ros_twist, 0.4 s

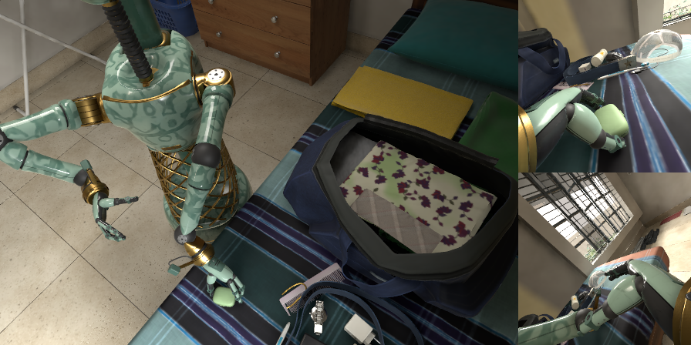R 380 -94 683, 34 94 -5, 93 -34 -10, 81, tips 13 -10 103, 18 89 104, 3 90 105. L 550 97 475, 47 -12 -88, -37 -93 -7, 62, tips 13 -5 105, 17 -85 106, 4 -74 105. Camera 841 255 1397, -59 -1 -81, 14 98 -11

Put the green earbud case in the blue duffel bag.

right_twist: {linear: {x: 0.000, y: 0.000, z: 0.000}, angular: {x: 0.00, y: 0.00, z: 0.00}}
right_gripper: {position: 0.081}
right_thumb: {thumb_x: 0.000, thumb_y: 0.000, thumb_z: 0.000}
right_index: {index_x: 0.000, index_y: 0.000, index_z: 0.000}
right_middle: {middle_x: 0.000, middle_y: 0.000, middle_z: 0.000}
left_twist: {linear: {x: 0.001, y: 0.000, z: 0.032}, angular: {x: 0.00, y: 0.00, z: 0.00}}
left_gripper: {position: 0.041}
left_thumb: {thumb_x: 0.000, thumb_y: -0.025, thumb_z: -0.002}
left_index: {index_x: 0.000, index_y: 0.020, index_z: 0.002}
left_middle: {middle_x: -0.001, middle_y: 0.020, middle_z: -0.005}
